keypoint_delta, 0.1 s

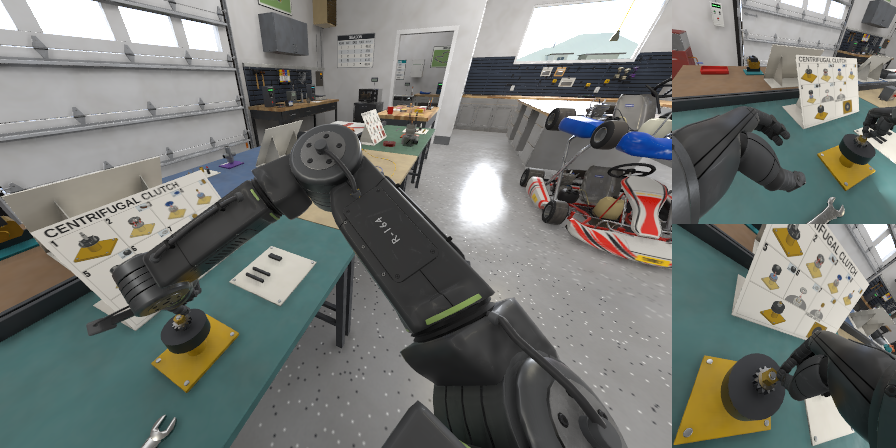R -318 414 292, 0 100 0, -56 0 83, 0, tips 8 43 99, 14 42 103, 6 38 53, -8 36 47, -18 35 43. L -424 336 42, 41 67 62, 83 0 -55, 46, tips 13 -10 105, 20 -68 105, 5 -69 106, -8 -33 55, -18 -33 50. Base. Camera 539, 0 55 84, 100 0 0

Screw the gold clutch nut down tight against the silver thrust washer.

R496499494500501499500501499t506504498i503488494m500500502r500500500l500500501 L499501499496499502504499497t500500500i500500500m500500500r500500499l500500500
